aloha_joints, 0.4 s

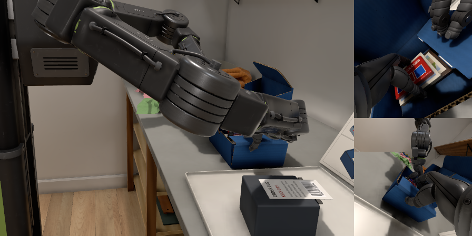R joints 59 50 -81 86 138 -46 -86, 497 -114 72, 3 44 -90, 6 89 44, 50, tips 15 27 104, 18 90 104, 3 90 105, -11 90 102, -23 88 86. L joints 83 20 -116 97 36 -63 100, 530 25 24, 1 0 -100, -100 2 -1, 81, tips 15 2 106, 18 -95 102, 4 -93 106, -11 -91 101, -26 -94 81. Torso joints 725. Base. Camera 120 -913 390, 21 94 -28, 98 -21 3
[1.455, 0.347, -2.032, 1.695, 0.634, -1.093, 1.754, 1.00, 0.015, 0.002, 0.106, 0.018, -0.095, 0.102, 0.004, -0.093, 0.106, -0.011, -0.091, 0.101, -0.026, -0.094, 0.081, 1.030, 0.868, -1.408, 1.507, 2.416, -0.805, -1.506, 0.62, 0.015, 0.027, 0.104, 0.018, 0.090, 0.104, 0.003, 0.090, 0.105, -0.011, 0.090, 0.102, -0.023, 0.088, 0.086, 0.725, 0.000, 0.000, 0.000]

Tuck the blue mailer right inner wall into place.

[1.442, 0.341, -2.037, 1.674, 0.639, -1.078, 1.748, 0.84, 0.013, -0.018, 0.107, 0.018, -0.088, 0.105, 0.004, -0.090, 0.106, -0.010, -0.082, 0.103, -0.026, -0.094, 0.081, 1.192, 0.813, -1.571, 1.553, 2.182, -0.754, -1.229, 0.59, 0.015, 0.030, 0.103, 0.018, 0.089, 0.104, 0.003, 0.089, 0.105, -0.010, 0.090, 0.102, -0.023, 0.087, 0.086, 0.724, 0.000, 0.000, 0.000]
